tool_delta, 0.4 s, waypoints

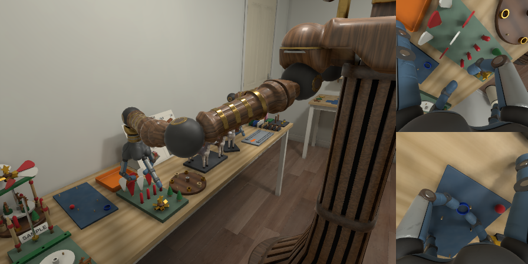R 265 701 1852, 0 100 1, -79 1 -61, 26, tips 0 -22 162, 139 0 163, 0 23 162, -139 0 164. L -272 564 929, 1 100 -1, 68 0 73, 39, tips 0 30 163, 143 0 160, 0 -29 163, -146 0 157. Base. Camera 711, -1 35 93, 100 2 0

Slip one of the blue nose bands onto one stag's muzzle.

R532488457508504500485t500502499i493500505m500497498r504500502 L500500500500500500501t500501500i503500497m500500500r500500500 B500500500
